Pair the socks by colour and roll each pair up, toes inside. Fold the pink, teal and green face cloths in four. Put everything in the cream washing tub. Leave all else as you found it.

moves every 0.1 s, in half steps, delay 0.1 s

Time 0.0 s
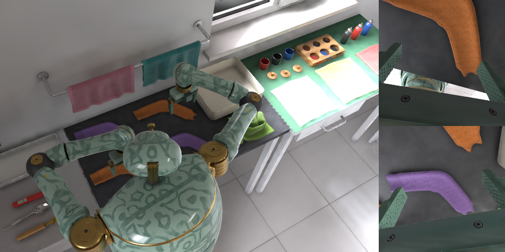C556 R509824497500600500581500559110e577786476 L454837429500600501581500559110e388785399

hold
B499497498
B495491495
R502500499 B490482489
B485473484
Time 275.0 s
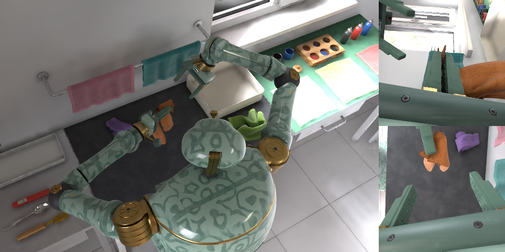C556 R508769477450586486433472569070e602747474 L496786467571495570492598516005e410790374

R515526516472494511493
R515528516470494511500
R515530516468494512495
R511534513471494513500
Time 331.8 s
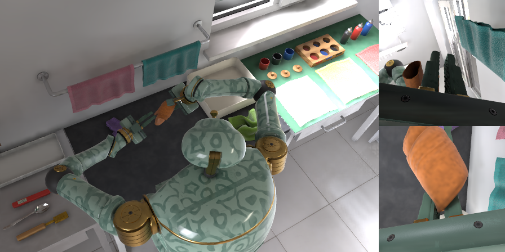C556 R497791471457586527439450562008e586769477 L477810475571495571437450559009e409776382

L460474447500500500505e467466453
L461468444
L466462445502502499509
L472456444502502499500
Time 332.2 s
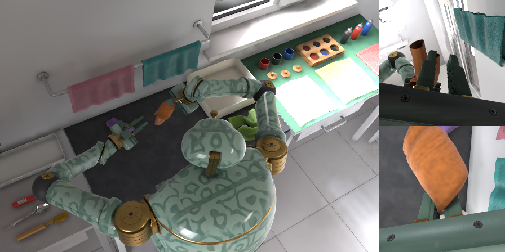C556 R497791471457586527439450562008e586769477 L469805465571495570437449559018e402770372

L473454446500500500505
L477456451500500500500
L482464460500502500503
L487472471
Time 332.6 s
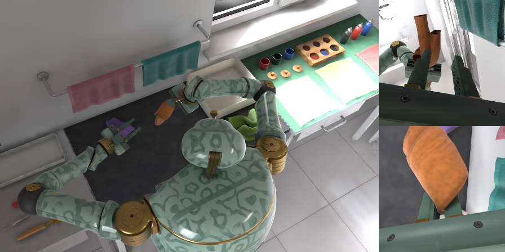C556 R497791471457586527439450562008e586769477 L464796454571494570437449559032e397763359

L490482480
L496490489
hold
hold
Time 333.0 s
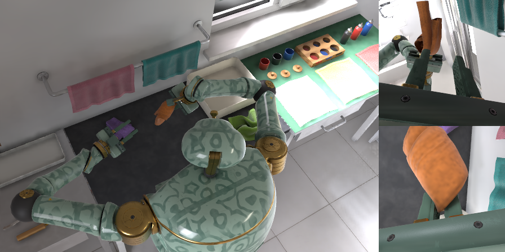C556 R497791471457586527439450562008e586769477 L461792449571494570438449560035e396759354

hold
hold
hold
L500498500
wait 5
R502502499 L499498498499498496500
R503506501 L497496499496496491500
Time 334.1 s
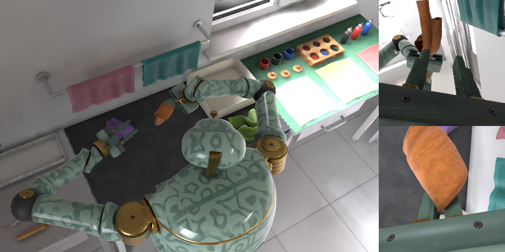C556 R497791471457586527439450562008e586769477 L461792449571494570438449560035e396759354

R505510502 L494494500492496486500
R508512503 L489490500488494481500
R510516505500502500500 L487488501484492476500
R510520505 L487486499483490472500
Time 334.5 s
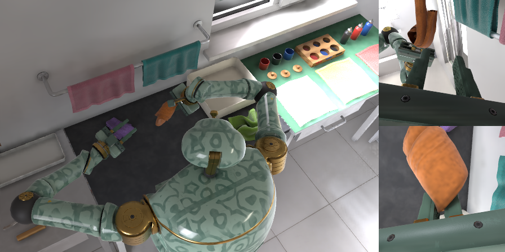C556 R498794472457586527439450562008e588770476 L460790449568491573430461560035e396760352

R510520505 L487486499483490472500
R511520506 L487486499482490470500
R511522506500502500500 L487486501482490470500
R511522506 L485488501482490470500
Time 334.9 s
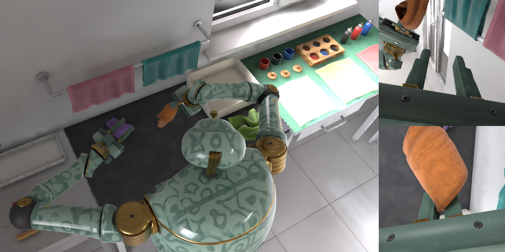C556 R500798474457586527440451563008e591773475 L457788449560487579420485558035e396762348

R511522506500502500500 L485488499482490470500
R511520506 L487486499482490470500
R511520506500502500500 L485488499482490470500
R511520506 L485488499482490470500
